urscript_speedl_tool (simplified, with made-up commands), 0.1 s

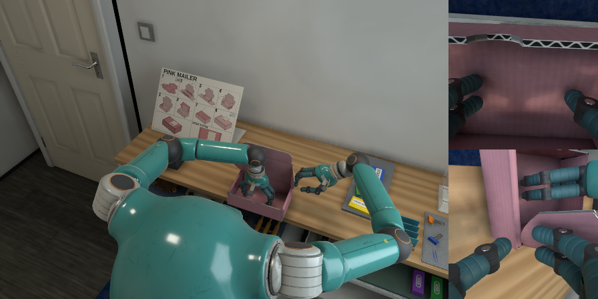R 268 961 915, -64 71 28, -65 -70 29, 20, tips 0 -20 145, 12 16 146, -12 19 147. L 114 1050 938, 7 99 10, -91 2 42, 79, tips 0 49 145, 12 -46 146, -12 -48 147. Base. Camera 1890, -1 65 76, 100 1 0

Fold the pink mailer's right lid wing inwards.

right: speedl(in_tool([0.029, 0.092, 0.082, 0.00, 0.00, 0.00]), a=5)
right: rq_move(209)
right: set_thumb([0.000, 0.000, 0.000])
right: set_index([0.000, 0.000, 0.000])
right: set_middle([0.000, 0.000, 0.000])
left: speedl(in_tool([0.000, 0.000, 0.000, 0.00, 0.00, 0.00]), a=5)
left: rq_move(79)
left: set_thumb([0.000, 0.000, 0.000])
left: set_index([0.000, 0.000, 0.000])
left: set_middle([0.000, 0.000, 0.000])
set_base([0.000, 0.000, 0.00])
